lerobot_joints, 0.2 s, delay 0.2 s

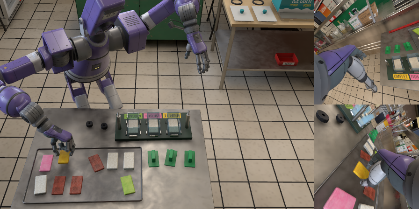R joints 104 87 -71 112 98 -49 -48, 504 -337 887, 33 -17 -93, 46 89 0, 25, tips 15 18 124, 15 73 125, 6 43 69, -10 41 62. L joints 20 123 39 105 107 -70 35, 500 294 1133, 0 0 -100, -100 0 0, 96, tips 15 12 123, 21 -106 124, 4 -106 125, -13 -107 122. Torso joints 316. Base. Camera 1419 -445 2019, -61 37 -70, 50 87 3
{"right_j1.pos": 104.4, "right_j2.pos": 86.5, "right_j3.pos": -71.4, "right_j4.pos": 112.5, "right_j5.pos": 98.4, "right_j6.pos": -48.5, "right_j7.pos": -48.1, "right_grip.pos": 26, "right_thumb_x.pos": 15.2, "right_thumb_y.pos": 18.1, "right_thumb_z.pos": 124.1, "right_index_x.pos": 15.1, "right_index_y.pos": 73.4, "right_index_z.pos": 125.5, "right_middle_x.pos": 6.3, "right_middle_y.pos": 43.3, "right_middle_z.pos": 69.5, "right_ring_x.pos": -10.4, "right_ring_y.pos": 41.0, "right_ring_z.pos": 62.3, "left_j1.pos": 20.2, "left_j2.pos": 122.9, "left_j3.pos": 38.9, "left_j4.pos": 104.7, "left_j5.pos": 106.5, "left_j6.pos": -69.9, "left_j7.pos": 35.4, "left_grip.pos": 100, "left_thumb_x.pos": 15.0, "left_thumb_y.pos": 12.0, "left_thumb_z.pos": 123.1, "left_index_x.pos": 21.1, "left_index_y.pos": -105.7, "left_index_z.pos": 124.2, "left_middle_x.pos": 4.0, "left_middle_y.pos": -106.2, "left_middle_z.pos": 125.3, "left_ring_x.pos": -12.6, "left_ring_y.pos": -106.9, "left_ring_z.pos": 121.5, "t1.pos": 316.5, "forward.pos": 0.0, "left.pos": 0.0, "turn_left.pos": 0.0}

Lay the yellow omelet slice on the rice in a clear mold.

{"right_j1.pos": 115.2, "right_j2.pos": 75.3, "right_j3.pos": -76.7, "right_j4.pos": 120.3, "right_j5.pos": 84.1, "right_j6.pos": -53.8, "right_j7.pos": -23.5, "right_grip.pos": 11, "right_thumb_x.pos": 15.5, "right_thumb_y.pos": 20.9, "right_thumb_z.pos": 123.7, "right_index_x.pos": 16.0, "right_index_y.pos": 71.3, "right_index_z.pos": 124.7, "right_middle_x.pos": 6.2, "right_middle_y.pos": 43.3, "right_middle_z.pos": 70.0, "right_ring_x.pos": -10.4, "right_ring_y.pos": 41.0, "right_ring_z.pos": 62.2, "left_j1.pos": 20.3, "left_j2.pos": 123.0, "left_j3.pos": 39.0, "left_j4.pos": 104.5, "left_j5.pos": 106.6, "left_j6.pos": -70.0, "left_j7.pos": 35.3, "left_grip.pos": 100, "left_thumb_x.pos": 15.0, "left_thumb_y.pos": 12.0, "left_thumb_z.pos": 123.1, "left_index_x.pos": 21.1, "left_index_y.pos": -105.7, "left_index_z.pos": 124.2, "left_middle_x.pos": 4.0, "left_middle_y.pos": -106.2, "left_middle_z.pos": 125.3, "left_ring_x.pos": -12.6, "left_ring_y.pos": -106.9, "left_ring_z.pos": 121.5, "t1.pos": 315.4, "forward.pos": 0.0, "left.pos": 0.1, "turn_left.pos": 0.0}
